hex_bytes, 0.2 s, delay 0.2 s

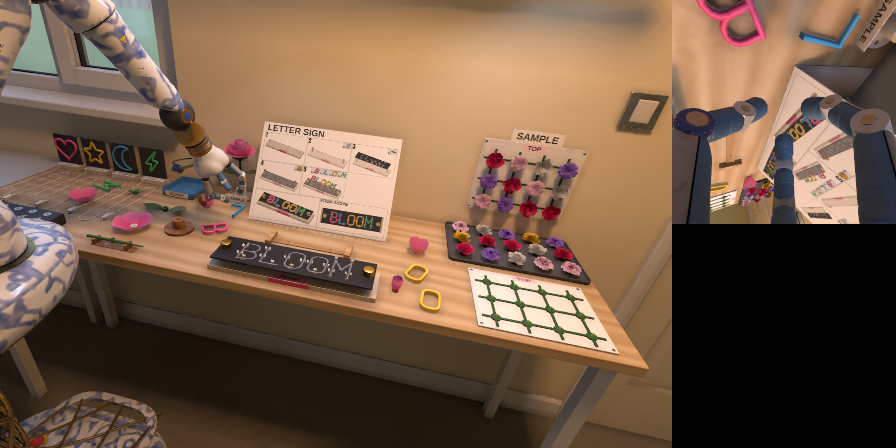R -253 431 925, 34 87 35, 39 -47 79, 34, tips 0 -25 147, 22 13 146, -21 12 146. Base. Camera 550, 4 48 88, 100 -8 0

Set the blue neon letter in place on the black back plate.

83A8A78388B88E73F4C1F800800800800800800800800800800800800
